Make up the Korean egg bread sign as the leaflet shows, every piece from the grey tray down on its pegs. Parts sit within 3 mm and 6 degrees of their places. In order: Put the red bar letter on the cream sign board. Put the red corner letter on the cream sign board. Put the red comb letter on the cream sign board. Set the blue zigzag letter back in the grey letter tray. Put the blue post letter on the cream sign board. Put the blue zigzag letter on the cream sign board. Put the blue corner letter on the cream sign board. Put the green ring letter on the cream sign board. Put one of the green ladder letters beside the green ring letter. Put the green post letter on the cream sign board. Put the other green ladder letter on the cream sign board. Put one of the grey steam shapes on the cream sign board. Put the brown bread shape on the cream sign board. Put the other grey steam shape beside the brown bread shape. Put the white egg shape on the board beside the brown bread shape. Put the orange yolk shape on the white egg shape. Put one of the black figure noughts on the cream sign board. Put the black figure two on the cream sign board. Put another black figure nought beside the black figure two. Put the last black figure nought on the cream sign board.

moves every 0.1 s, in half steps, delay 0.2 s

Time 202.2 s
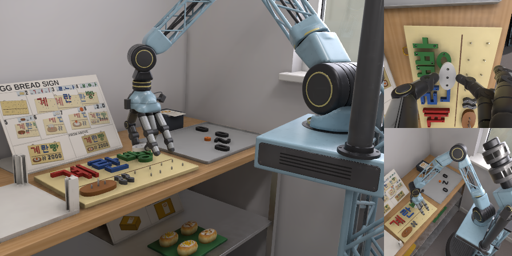C515 R461602579500600501571500429038t500467676i530608669m500528678r470610669e545456601

R447500373e432514455
R447500373e432514448
R450500375e434514444
R455500383499498502500e440516446
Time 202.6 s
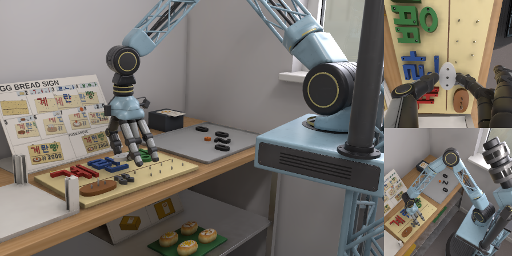C515 R451602554500600500571499430038t500467676i530608669m500528678r470610669e530458591

R459500398e447516451
R465502414e455516459
R474504436e466514469
R484510460e473512479
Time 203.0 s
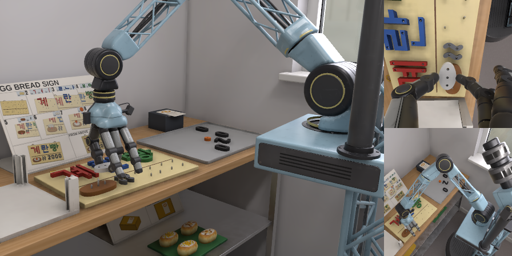C515 R442602532500600500572500431038t500467676i530608669m500528678r470610669e519461581

R492512480e484508489
Re493504495
hold
R502498501
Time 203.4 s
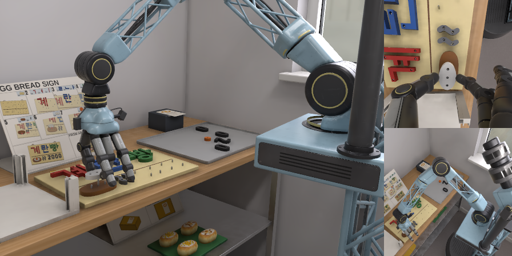C515 R440604527500600499572500431038t500467676i530608669m500528678r470610669e515463578

hold
hold
R503502499502500501500
R505506496
R505508496
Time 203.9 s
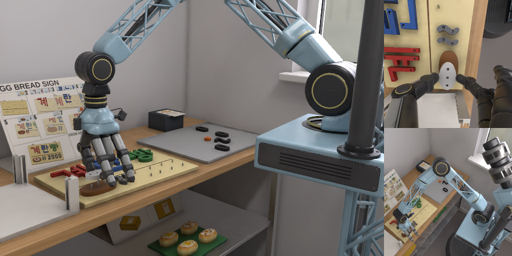C515 R440604527500600499572500431038t500467676i530608669m500528678r470610669e515463578

R503510499
R502512501
R501512498
R501512498
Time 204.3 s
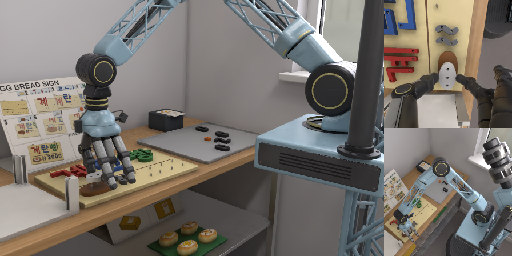C515 R440606526499600500572500431038t500467676i530608669m500528678r470610669e515463577

R500512500
R500512500
R500512500
R500512500
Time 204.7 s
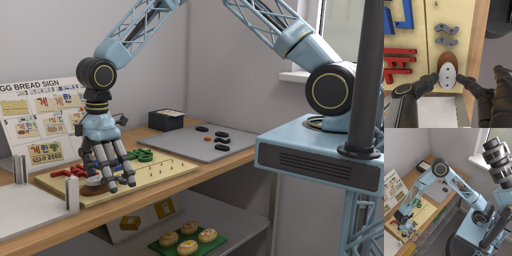C515 R440608526499600500572500431038t500467676i530608669m500528678r470610669e513465577

R502512501
hold
hold
hold
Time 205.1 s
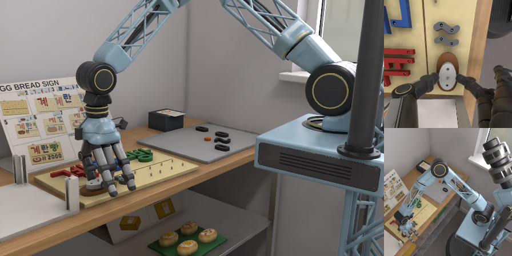C515 R441611526500600500572500431038t500467676i530608669m500528678r470610669e512466577

Rt500502500m500497500r500503498
R500498500t500499500m500499500r500501500
Rm500501500
R500498500t500499500
